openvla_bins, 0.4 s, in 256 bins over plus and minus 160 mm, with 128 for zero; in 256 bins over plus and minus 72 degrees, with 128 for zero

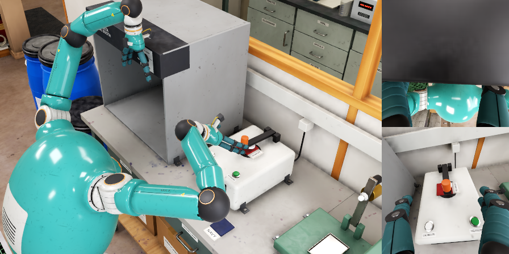R 141 37 1512, 67 11 74, 57 56 -60, 126, tips 0 -75 146, 12 74 147, -12 74 147. L -194 -208 1522, 1 80 60, 61 47 -63, 126, tips 0 75 145, 12 -74 147, -12 -74 147. Camera 1191, -1 -80 -60

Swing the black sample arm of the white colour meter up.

132 130 129 124 129 121 255 128 128 128 128 128 128 128 128 128 128 128 128 128 128 128 255 128 128 128 128 128 128 128 128 128
